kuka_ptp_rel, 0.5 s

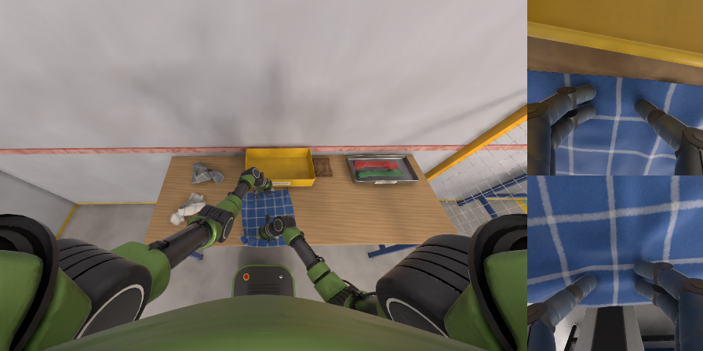R joints -30 -14 91 39 -64 101, 309 -21 17, 0 -2 -100, 9 -100 2, 40, tips 0 -29 145, 12 28 146, -12 28 146. L joints -18 26 41 43 -58 92, 563 -3 17, 0 2 -100, 9 -100 -2, 40, tips 0 29 145, 12 -28 146, -12 -28 147. Torso joints 837. Base. Head 0 58. Camera 100 -1 978, 53 0 -85, 0 -100 0

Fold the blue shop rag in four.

R: PTP_REL {A1 -0.33, A2 -0.14, A3 0.19, A4 -0.07, A5 0.22, A6 0.28}
R: GRIP(17.3)
R: SET_thumb({thumb_x 0.0, thumb_y 7.3, thumb_z -0.5})
R: SET_index({index_x 0.0, index_y -6.6, index_z -0.6})
R: SET_middle({middle_x 0.0, middle_y -6.9, middle_z -1.4})
L: PTP_REL {A1 -0.06, A2 -0.16, A3 0.30, A4 -0.06, A5 -0.02, A6 0.12}
L: GRIP(12.6)
L: SET_thumb({thumb_x 0.0, thumb_y -8.5, thumb_z -0.8})
L: SET_index({index_x 0.0, index_y 9.1, index_z -1.0})
L: SET_middle({middle_x 0.0, middle_y 8.4, middle_z -0.7})
